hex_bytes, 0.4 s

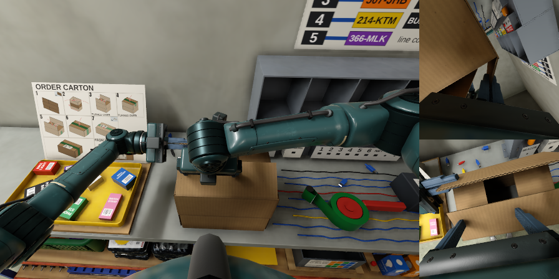R 0 418 316, 2 90 43, 100 0 -4, 110. L -56 424 420, 100 0 -5, 3 -71 71, 3. Base. Head 0 44. Camera 656, 0 70 72, 100 0 0

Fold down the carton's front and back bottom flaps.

7E57FF7D58008008000007FA81C8027F67F7788FFF800800800800800
